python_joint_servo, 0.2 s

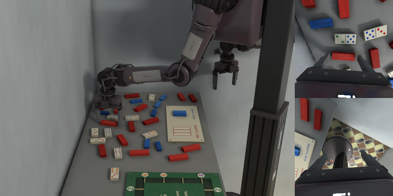R joints -58 -8 9 134 -14 -75 32, 166 -243 106, 0 0 -100, -49 -87 0, 110. L joints 16 -2 1 64 13 -79 92, 520 227 22, -1 0 -100, -97 -26 1, 90. Torso joints 860. Base. Camera -407 1426 813, 47 -78 -41, -85 -52 0
right.servo_j([-1.015, -0.132, 0.156, 2.332, -0.247, -1.304, 0.553])
right.gripper.move(0.110)
left.servo_j([0.275, -0.039, 0.011, 1.114, 0.222, -1.387, 1.611])
left.gripper.move(0.090)
torso.move(0.860)
base.move(0.000, 0.000, 0.000)

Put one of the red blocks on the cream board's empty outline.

left.servo_j([0.282, -0.040, 0.016, 1.091, 0.220, -1.372, 1.610])
left.gripper.move(0.073)
